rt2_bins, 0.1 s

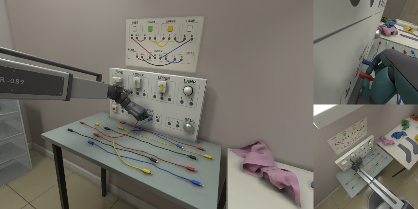R 774 157 845, 44 5 -90, 30 -95 9, 0, tips 16 37 104, 18 62 104, 7 32 70, -8 29 65, -18 31 57. Base. Camera 239 -446 1191, 70 65 -29, 70 -71 8

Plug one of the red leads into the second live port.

0 126 127 127 128 128 128 255 128 128 128 128 128 128 128 128 128 129 128 128 128 128 128 128 128 128
